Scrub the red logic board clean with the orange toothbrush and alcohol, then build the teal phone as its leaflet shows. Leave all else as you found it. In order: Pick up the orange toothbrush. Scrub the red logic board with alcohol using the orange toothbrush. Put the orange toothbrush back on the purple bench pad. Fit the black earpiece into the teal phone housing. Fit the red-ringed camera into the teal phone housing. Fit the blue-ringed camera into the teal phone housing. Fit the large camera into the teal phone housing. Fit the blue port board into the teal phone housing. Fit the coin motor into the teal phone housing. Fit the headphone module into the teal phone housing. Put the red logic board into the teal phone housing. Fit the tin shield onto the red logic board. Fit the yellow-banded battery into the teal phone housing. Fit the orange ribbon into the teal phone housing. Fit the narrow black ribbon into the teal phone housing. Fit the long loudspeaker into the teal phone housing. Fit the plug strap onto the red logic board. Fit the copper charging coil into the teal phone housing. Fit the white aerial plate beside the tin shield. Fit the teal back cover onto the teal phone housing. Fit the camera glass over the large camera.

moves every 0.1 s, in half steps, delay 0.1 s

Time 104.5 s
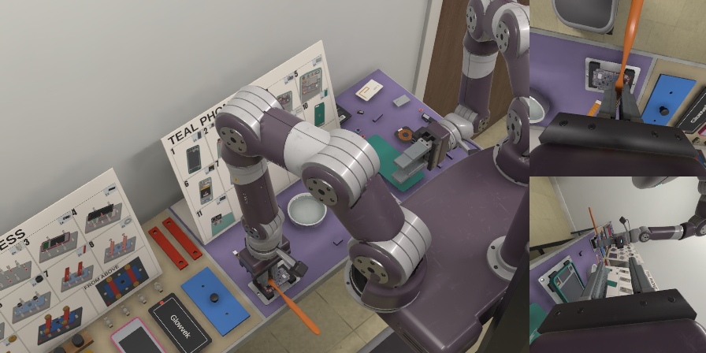C554 R555816483423500436500400500040e599747526 L486844435500600500423500436012e484716436

L507504482
L507504482
L507504484
L507504484
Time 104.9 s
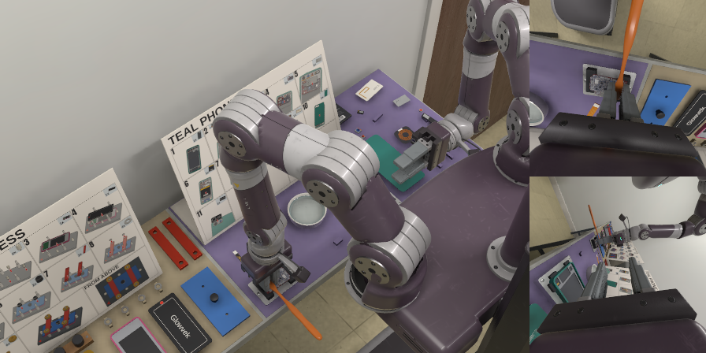C554 R555816483423500436500400500040e599747526 L487844432499600500423500437012e483717434

L507504484
L502504491
L496504499
L489504506
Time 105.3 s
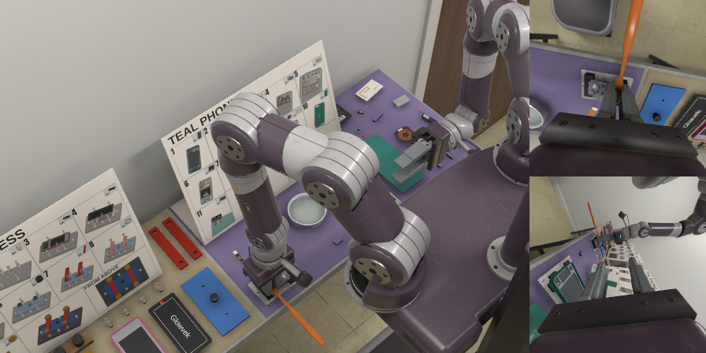C554 R555816483423500436500400500040e599747526 L488844430500600500423500437012e483717433

L487504508
L487504508
L487504508
L487504508
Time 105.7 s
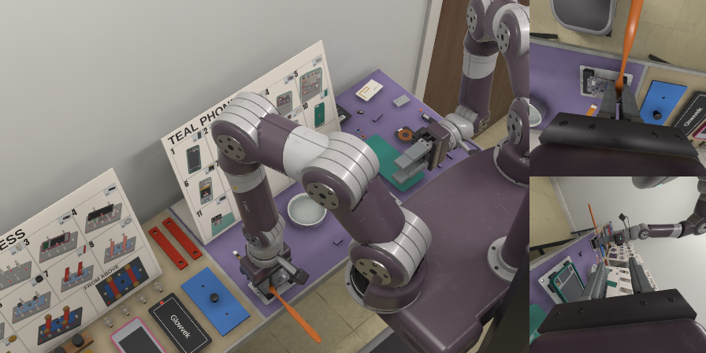C554 R555816483423500436500400500040e599747526 L486844431500600500423500437012e483717433

L487504508
L488504510
L490504510
L493504505
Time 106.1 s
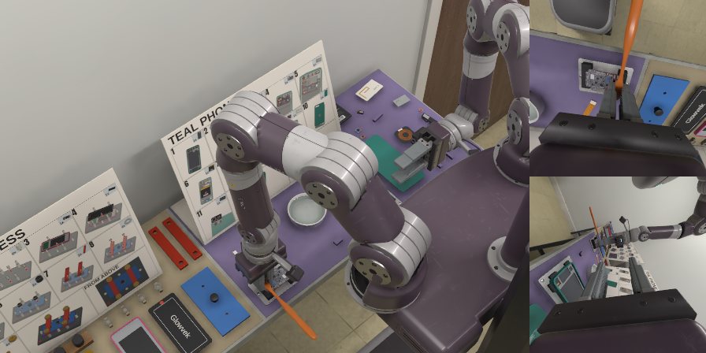C554 R555816483423500436500400500040e599747526 L484844433500600500423500437012e482716434

hold
hold
hold
L501502496
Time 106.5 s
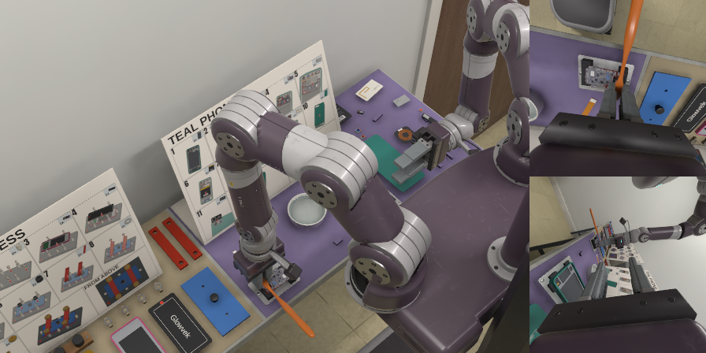C554 R555816483423500436500400500040e599747526 L483844434500600500423500437012e482716434

L505502493
L510504488
L514504485
L514504487
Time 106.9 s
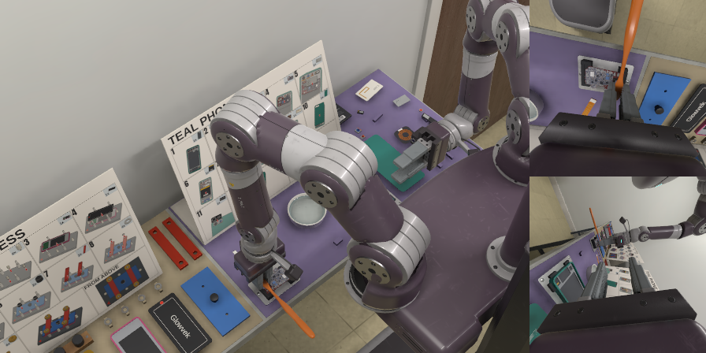C554 R555816483423500436500400500040e599747526 L484844433499600500423500437012e482716433

L514504487
L514504487
L514504489
L514504489
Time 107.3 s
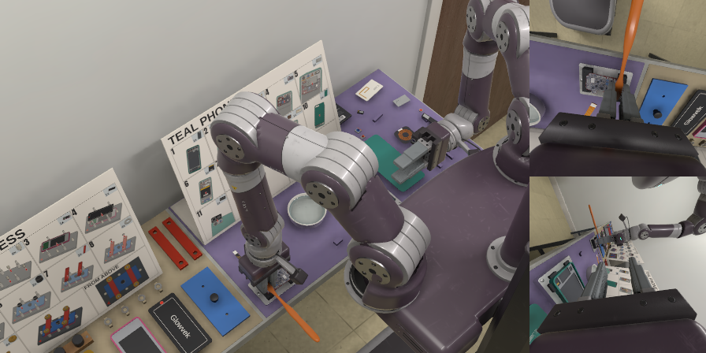C554 R555816483423500436500400500040e599747526 L486844431499600500423500437012e482716433

L512504490
L507504497
L501504506
L498504511
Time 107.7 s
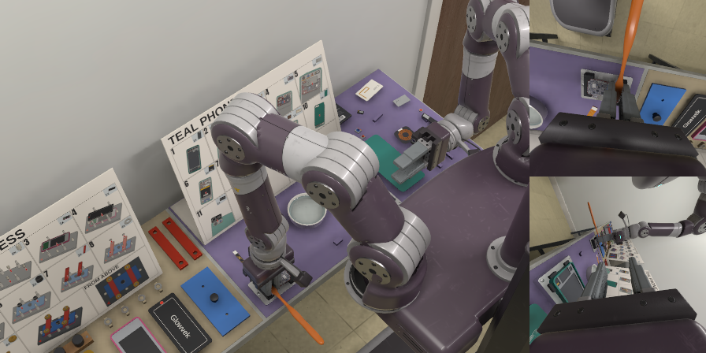C554 R555816483423500436500400500040e599747526 L488844430499600500423500436012e483717433

L494504513
L494504513
L494504513
L494504513
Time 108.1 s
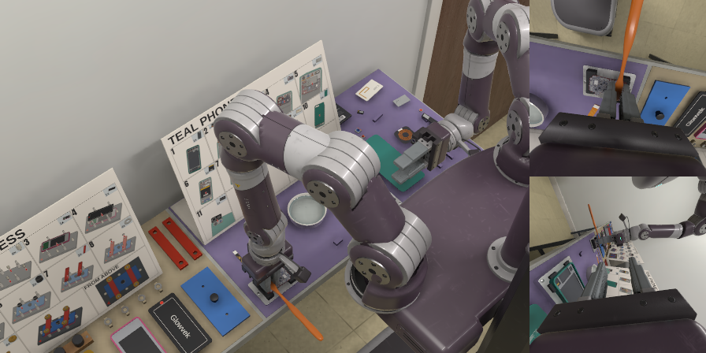C554 R555816483423500436500400500040e599747526 L487844432500600500423500436012e484717434

L494504513
L494502513
L494502513
L500502510
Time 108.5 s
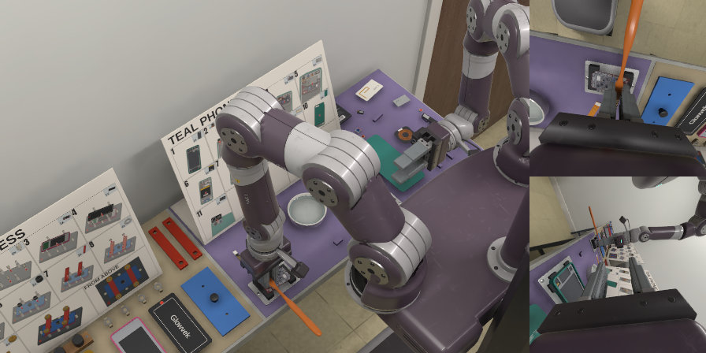C554 R555816483423500436500400500040e599747526 L487844434500600499423499436012e484716436

L503502507
L509504504
L514504501
L515504493
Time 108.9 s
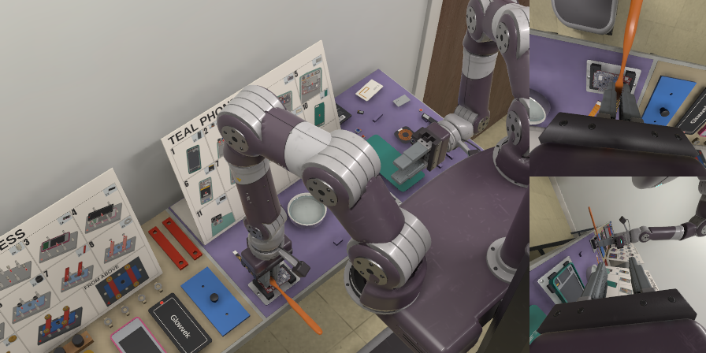C554 R555816483423500436500400500040e599747526 L487844435499600500423499436012e485716437

L514504489
L516504489
L517504491
L517504491
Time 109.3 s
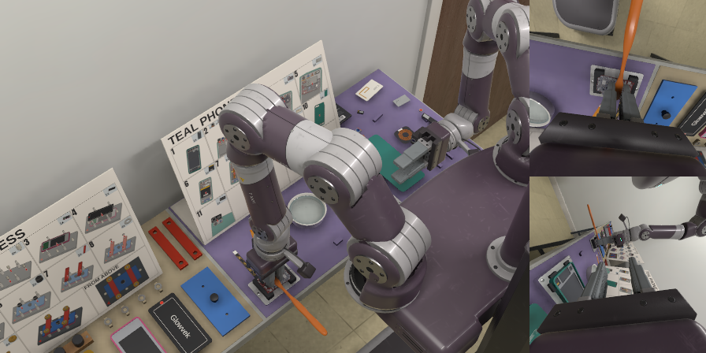C554 R555816483423500436500400500040e599747526 L490844434499600500423500437012e486717437

L515504491
L510504498
L503504506
L500504510
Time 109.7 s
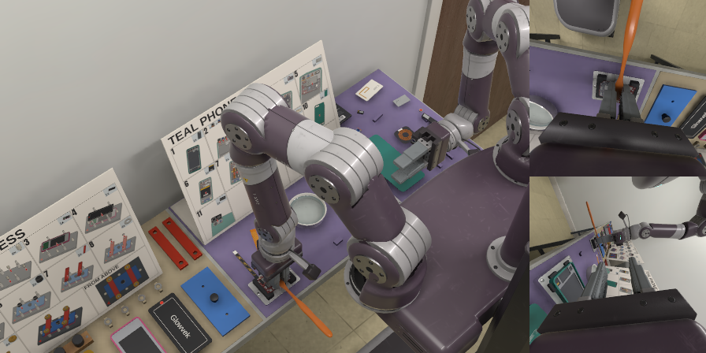C554 R555816483423500436500400500040e599747526 L492844434499600500423500436012e486717438

L497504515
L497504515
L495504515
L494504513
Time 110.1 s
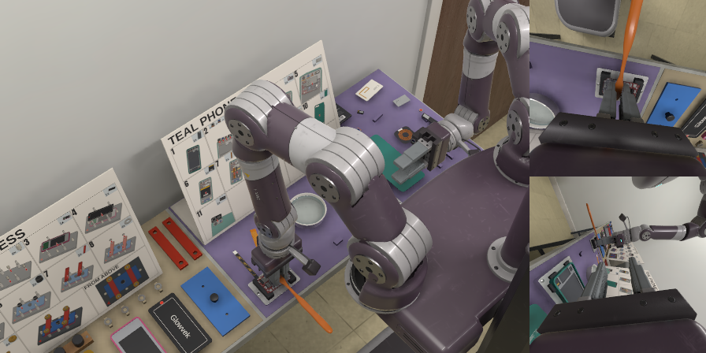C554 R555816483423500436500400500040e599747526 L492844436500600500423500436012e488717440

L494504513
L494502513
L496502513
L503502506
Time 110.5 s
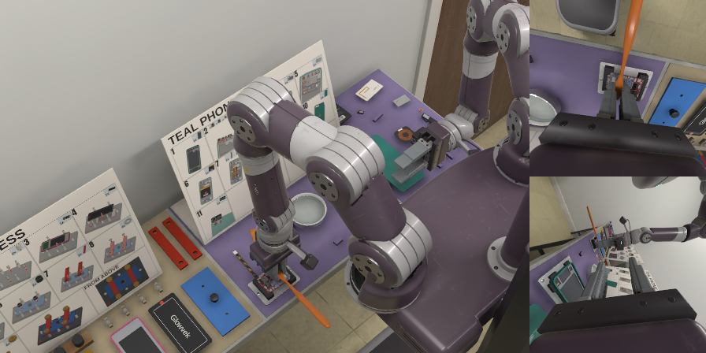C554 R555816483423500436500400500040e599747526 L491844439500600500423500436012e488717441

L507502497
L513502492
L515504491
L516504489
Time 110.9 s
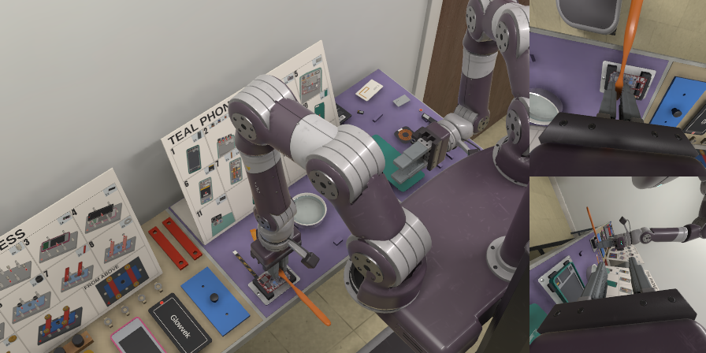C554 R555816483423500436500400500040e599747526 L492844440499600500423500437012e489716442

L516504489
L514504489
L512504490
L512504490
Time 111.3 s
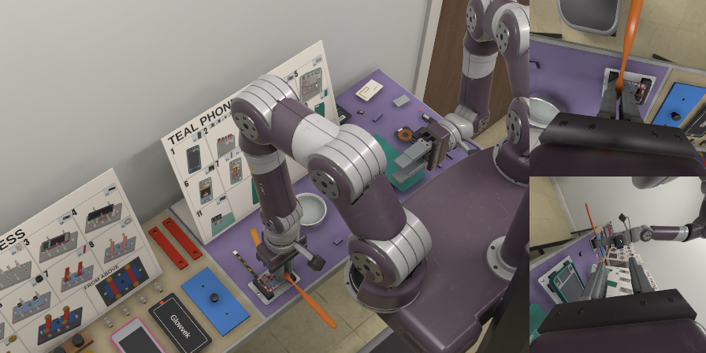C554 R555816483423500436500400500040e599747526 L495844438499600500423500436012e490717442

L512504490
L507504497
L501504504
L498504509
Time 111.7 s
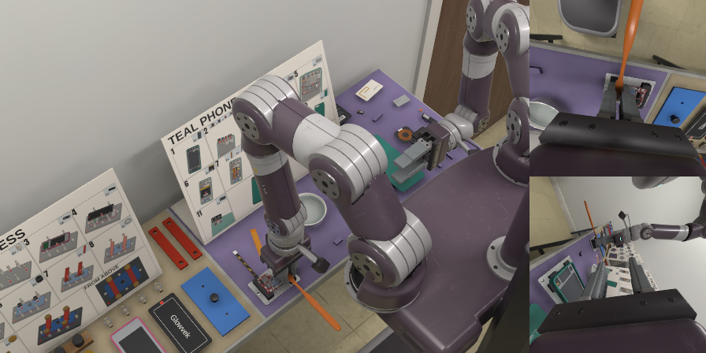C554 R555816483423500436500400500040e599747526 L496844437499600500423499436012e491717442

L494504511
L492504514
L490504514
L490502512
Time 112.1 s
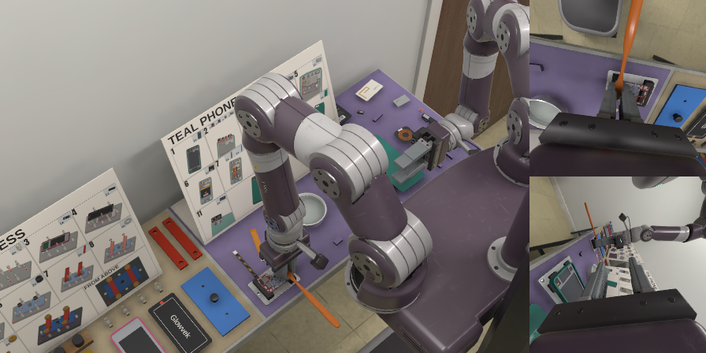C554 R555816483423500436500400500040e599747526 L496844439500600500423500436012e491717443

L492502512
L492502512
L494502509
L495502505
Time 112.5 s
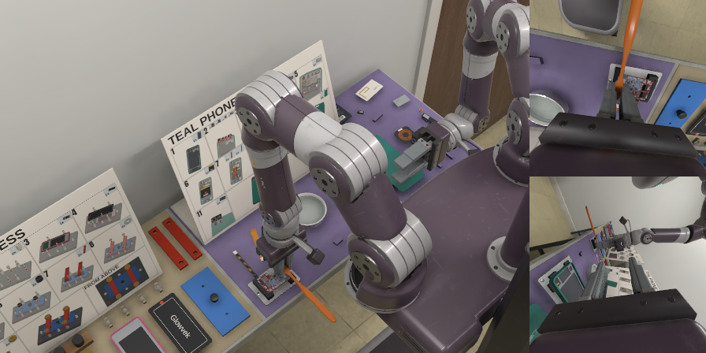C554 R555816483423500436500400500040e599747526 L494844442500600500423500436012e491717444

hold
hold
hold
L501504496
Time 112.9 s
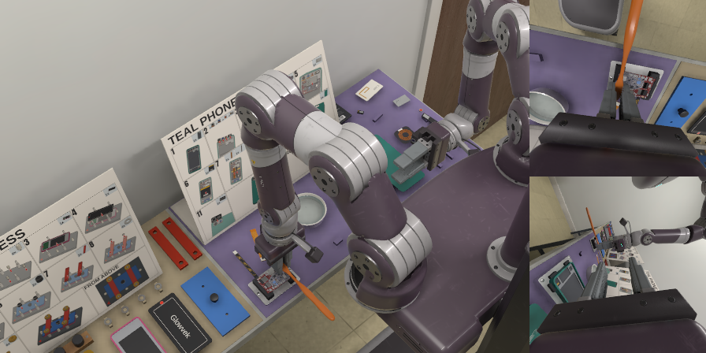C554 R555816483423500436500400500040e599747526 L494844442500600500423500436012e491717444

L504504491
L508504486
L509504482
L509504482
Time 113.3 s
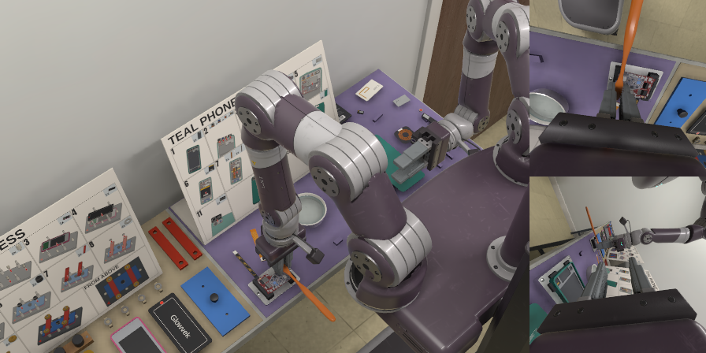C554 R555816483423500436500400500040e599747526 L494844442499600500423500436012e491717444

L509504484
L509504484
L507504484
L507504484
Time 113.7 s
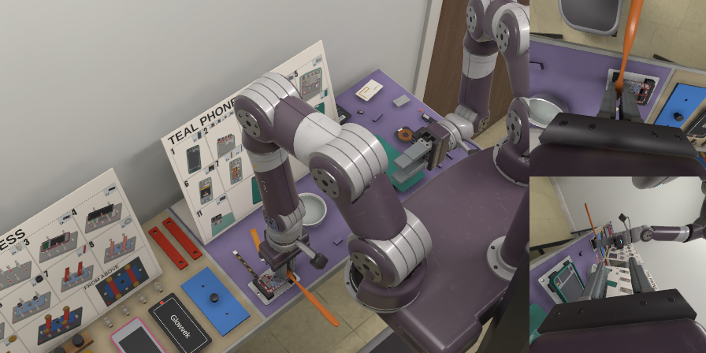C554 R555816483423500436500400500040e599747526 L496844439499600500423500437012e491717443

L507504484
L500504490
L493504497
L489504504
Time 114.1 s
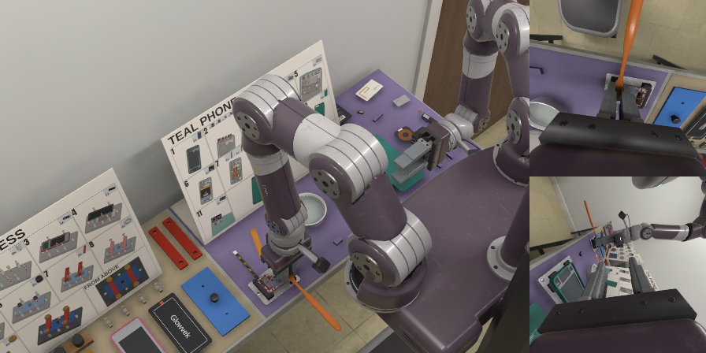C554 R555816483423500436500400500040e599747526 L496844437499600500423500437012e490717442

L487504506
L487504506
L485504507
L485504507
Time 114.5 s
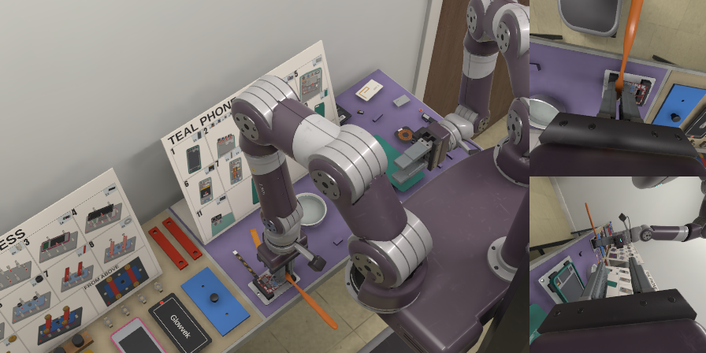C554 R555816483423500436500400500040e599747526 L495844438500600500423500436012e490717442

L485504507
L485504507
L487504505
L491504498
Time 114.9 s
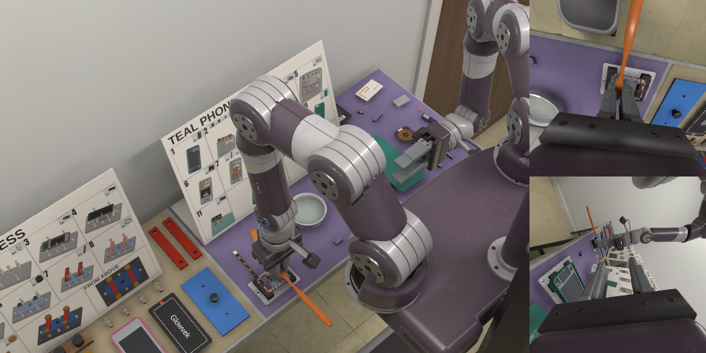C554 R555816483423500436500400500040e599747526 L492844439500600500423500437012e489717442

L498504490
L501504486
L505504483
L505504481
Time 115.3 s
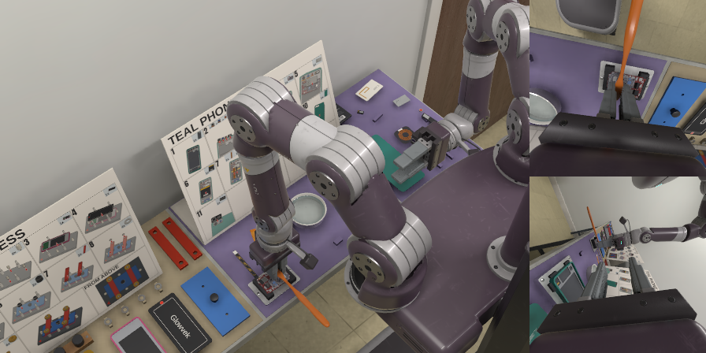C554 R555816483423500436500400500040e599747526 L491844439500600500423500437012e488717441

L505504481
L505504483
L505504483
L505504483
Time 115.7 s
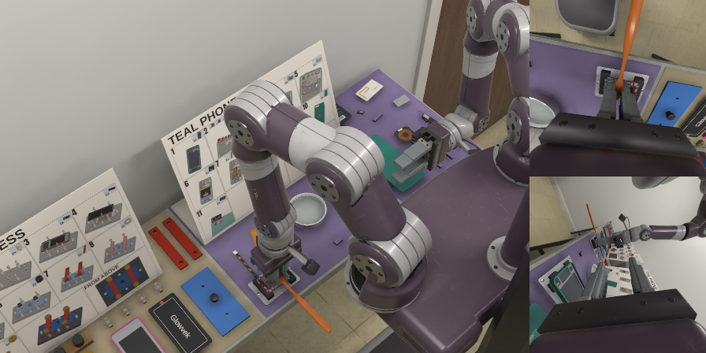C554 R555816483423500436500400500040e599747526 L492844436499600500423500437012e487717439

L503504483
L498504490
L493504497
L488504502
